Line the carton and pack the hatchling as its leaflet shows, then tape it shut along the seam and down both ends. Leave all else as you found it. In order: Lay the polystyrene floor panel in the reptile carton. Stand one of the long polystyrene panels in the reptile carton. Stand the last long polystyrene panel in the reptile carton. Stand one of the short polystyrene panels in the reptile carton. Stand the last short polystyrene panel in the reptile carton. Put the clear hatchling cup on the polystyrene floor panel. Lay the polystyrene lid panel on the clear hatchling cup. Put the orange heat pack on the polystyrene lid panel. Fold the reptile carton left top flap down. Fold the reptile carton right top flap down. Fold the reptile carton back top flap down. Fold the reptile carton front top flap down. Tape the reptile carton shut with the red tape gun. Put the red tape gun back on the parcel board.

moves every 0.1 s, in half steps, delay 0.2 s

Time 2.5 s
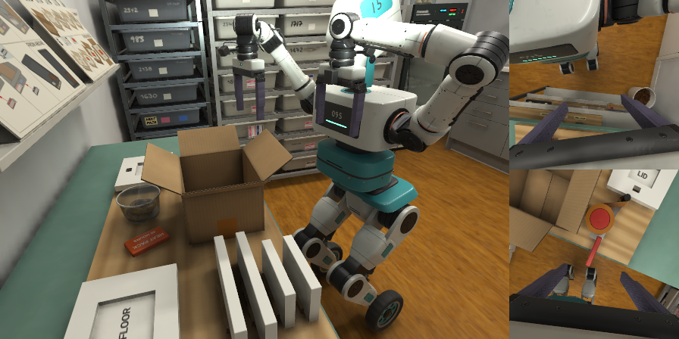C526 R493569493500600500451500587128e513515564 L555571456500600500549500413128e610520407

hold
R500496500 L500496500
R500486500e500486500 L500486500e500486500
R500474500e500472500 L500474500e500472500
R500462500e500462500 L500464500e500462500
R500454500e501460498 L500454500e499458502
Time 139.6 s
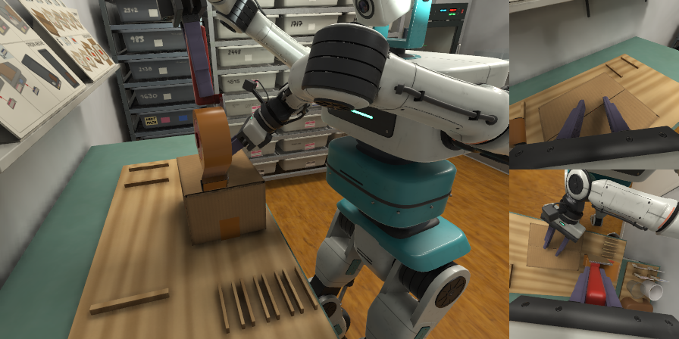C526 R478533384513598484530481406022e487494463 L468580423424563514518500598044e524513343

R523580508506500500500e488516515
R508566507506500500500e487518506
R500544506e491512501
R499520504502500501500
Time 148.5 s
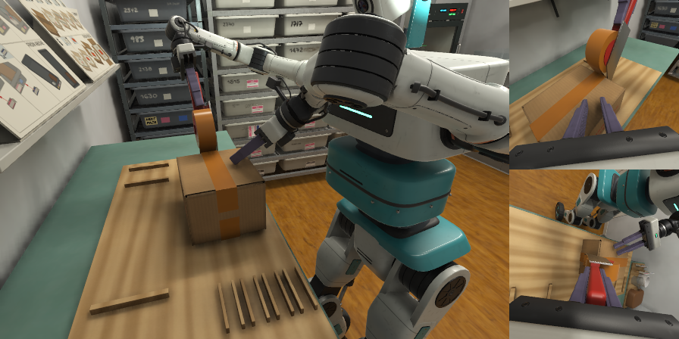C526 R456556470526579445523439424022e504531531 L484580430431566532542500591030e526511338

R493492521492498499500
R483490545493498502500
R474502559497500514500 L503514499
R469514555497498527500 L503510499
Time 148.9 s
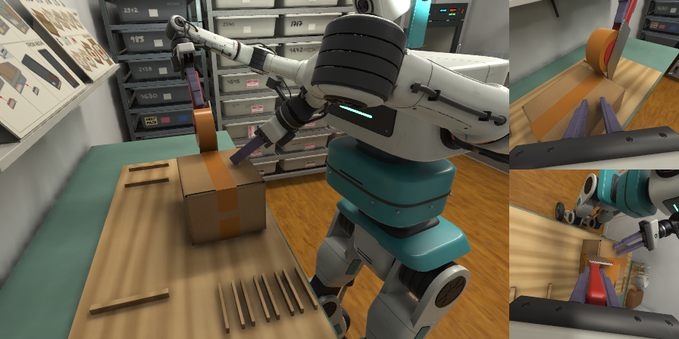C526 R455555473526578444524438425022e504531531 L484580430431566532542500591030e526511338

R470518545495496534500 L503492497
R473520535495496534500 L501474496
R485512520497498520500 L499472497
L501488498
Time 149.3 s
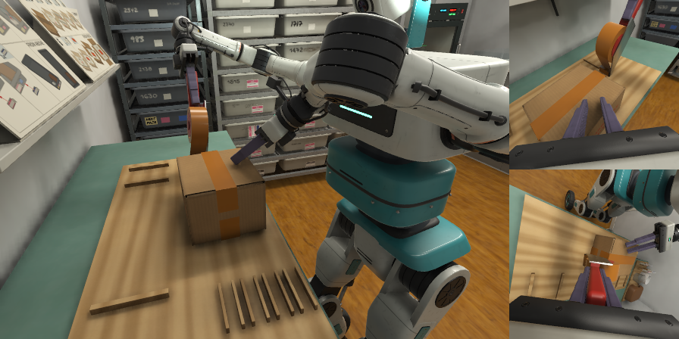C526 R448559484510581443538444427022e510534535 L485579430432567531542500591030e527509337

hold
R496502505497498508500 L503494486498504499540
R487512521495498521500 L511478462499510497540
R477518530493498533500 L518468434499516496540e551482407
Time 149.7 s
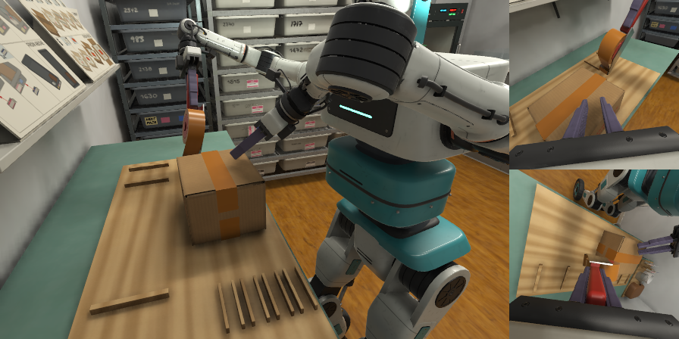C526 R447560486506582443542446427022e512535536 L485576429433567531542500591030e528508335

R474518533494496536500 L523470419498522495540
R474518531494494536500 L525474414496524494540
R474518531494496536500 L526474412496524494540
R476518534494496536500 L526474412496524494521e594508405
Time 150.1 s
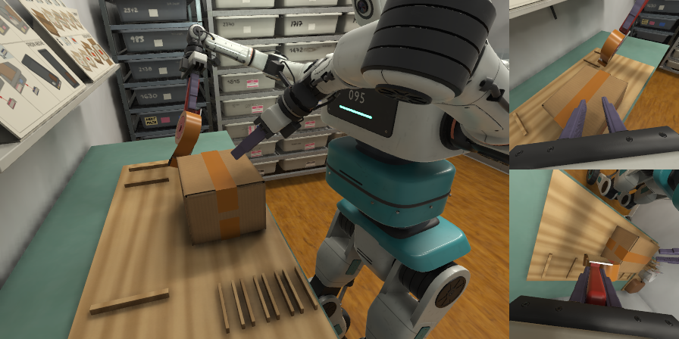C526 R442564492488579440556456430022e521539541 L489570414439570539554500584059e542506313

R476518534494496536500 L527474410496522494500e596516417
R474518531494496536500 L523474415496522494500e585528432
R477518530496498537500 L522478425497520497500e573532447
R478518526496500537500 L516486446497514497500
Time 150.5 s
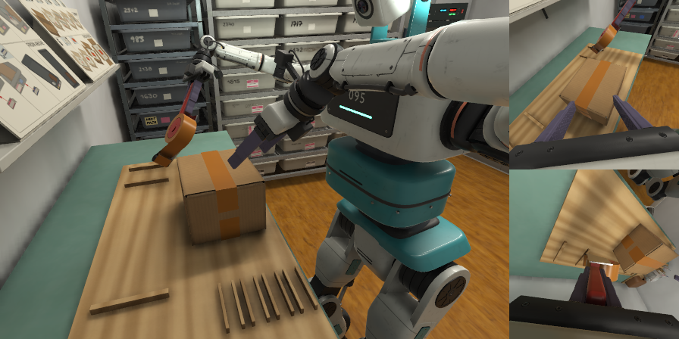C526 R436569500468571437568471433022e531543544 L494564395449573546568500574090e562510294

R480518521494502536500 L509494474
R483520513494504536500 L502500494499502497500
R487520506495510534500
R492520491495516532500
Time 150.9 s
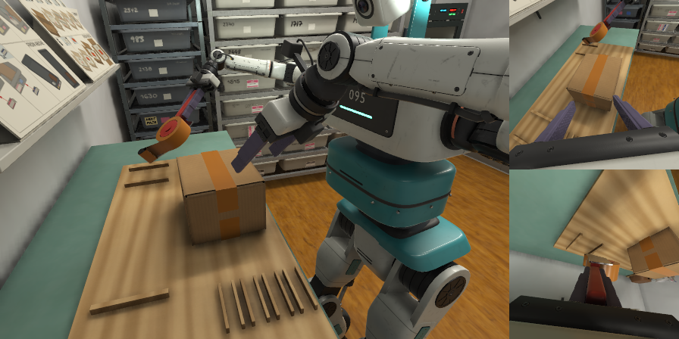C526 R431574505450558436573490433022e541548545 L497561385455574549574500567090e569513289

R500522477495520528500
R507524462495524521500
R512522451492530516500
R516516453492526512500
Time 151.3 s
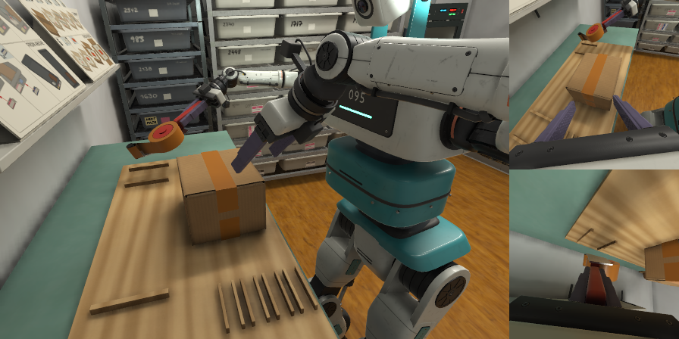C526 R430579502429543444564504423022e554553545 L497561386455574549574500567090e568513289

R515510467495516509500
R511504480496508505500
R508502490496508505500
R508502488498510506500
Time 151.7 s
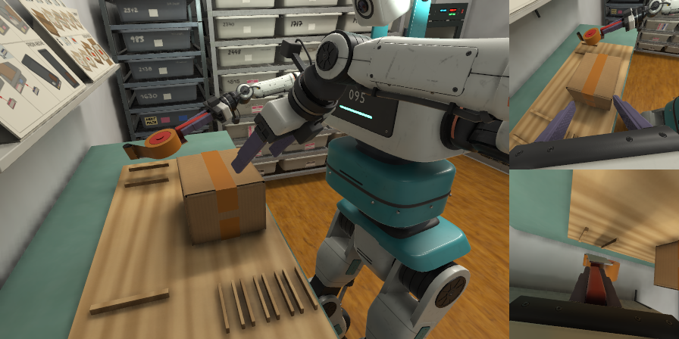C526 R433583495417535457548507413022e559545545 L497561385455574549574500567090e568513289

R513502475496506507500e464402500
R512502466494502506500
R511504474496506507500e462454493
R533518478494514511500e462458493
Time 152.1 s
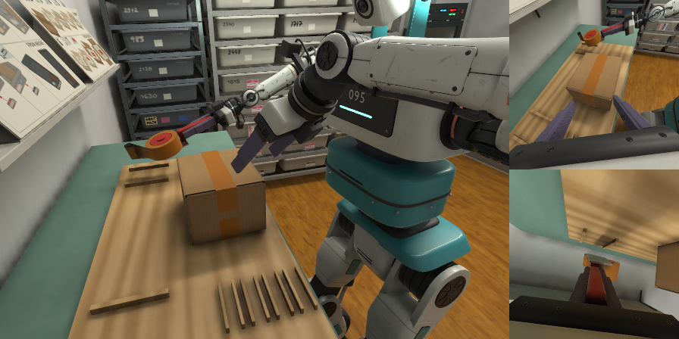C526 R435585491414531460543507410022e553529546 L497561385455574549574500567090e568513289

R564536469491520514500e465486498
R584538478491516514500e477508500
R592536489492508512500e485516499
R594534496490504511500
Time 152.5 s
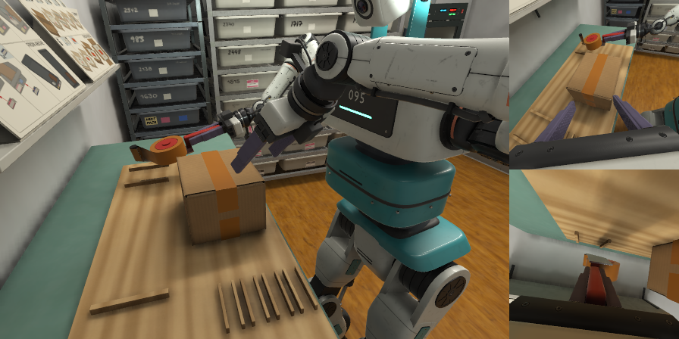C526 R445591486407522471531505405022e546524545 L497561385455574549574500567090e568513289

R594538496490504511500e453522501
R590536497492504512500e422538494
R582538496492502510500e407556487
R556538498494500506500e420560481
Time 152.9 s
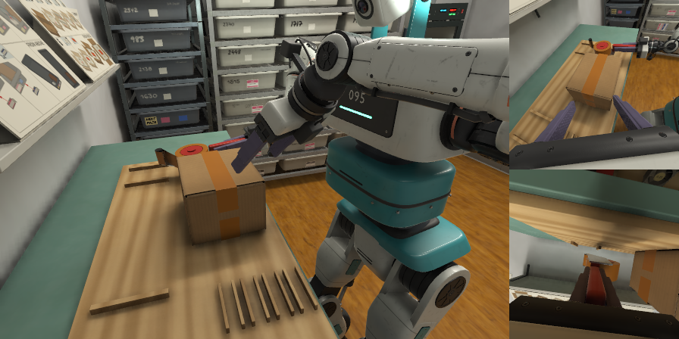C526 R466599485404513474527502404022e536530544 L497561386455574549574500567090e568513289

R526540498
R507534498499500504500
R501524498499502502538
R501512498499500502500
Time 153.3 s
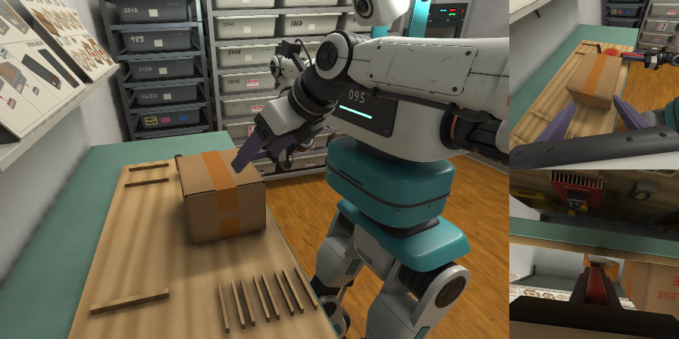C526 R476608485404509474526500403022e523541541 L497561386455574549574500567090e568513289

hold
hold
hold
hold
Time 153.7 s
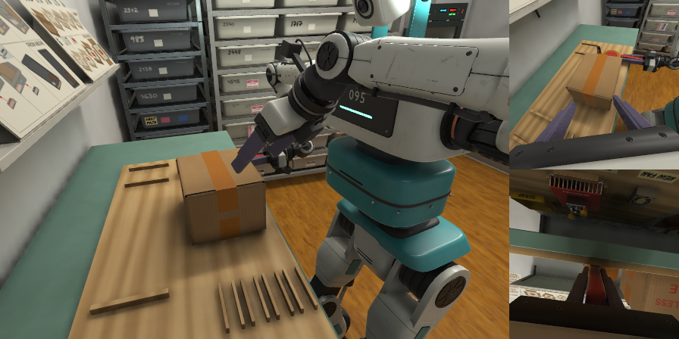C526 R476610485404508475525500403049e521544541 L497561386455574549574500567090e568513289

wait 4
R502500501
hold
hold
hold
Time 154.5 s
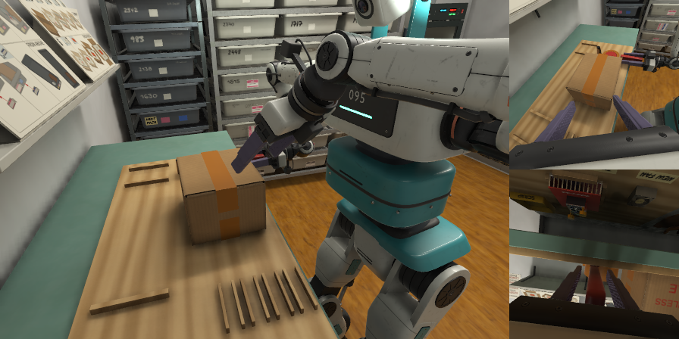C526 R476610485404508475525500403060e521543541 L497561386455574549574500567090e568513289

R500478500
R500456500
R500442500e529440508
R500438500e530434506
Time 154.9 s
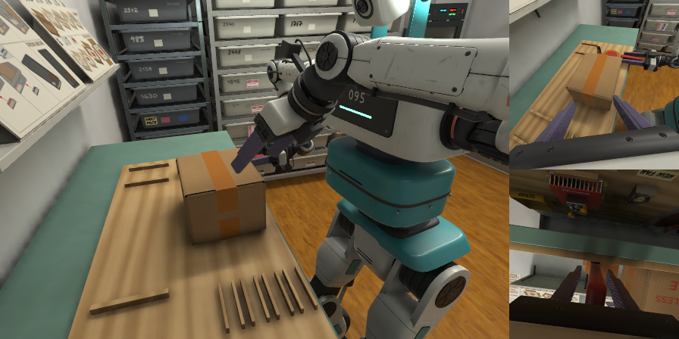C526 R476606485404508475525500403060e525539542 L497561386455574549574500567090e568513289

R501444498e533442503
R501454498
R500474500
hold
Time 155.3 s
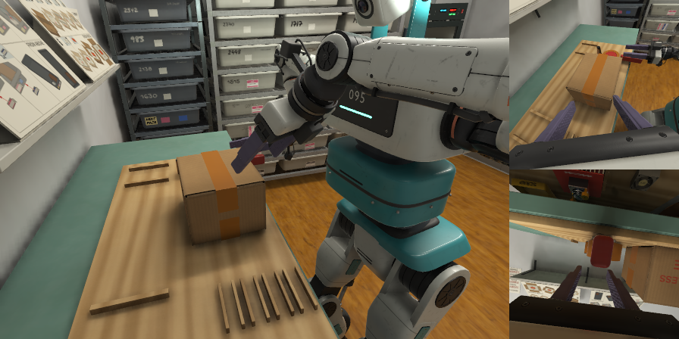C526 R476594485404509475525500403060e531526543 L497561386455574549574500567090e568513289

hold
hold
hold
hold
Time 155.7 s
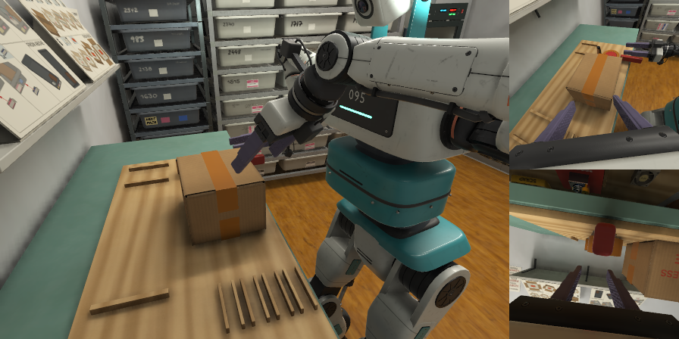C526 R476593485404508475525500403060e532525543 L497561386455574549574500567090e568513289

hold
hold
hold
hold
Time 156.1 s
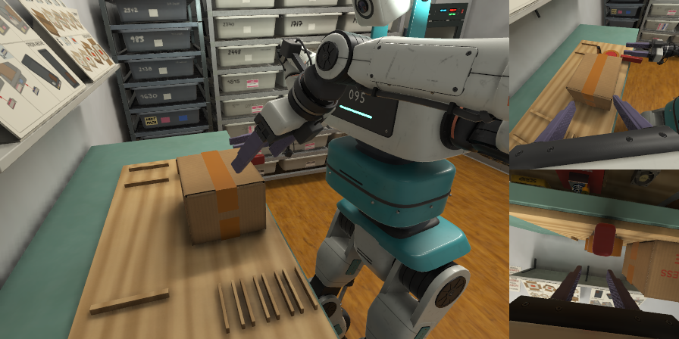C526 R476593485404508475525500403060e532525543 L497561386455574549574500567090e568513289

hold
hold
hold
hold
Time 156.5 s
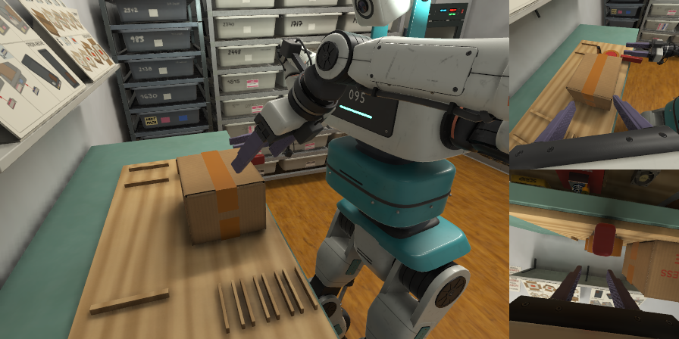C526 R476593485404508475525500403060e532525543 L497561386455574549574500567090e568513289

done
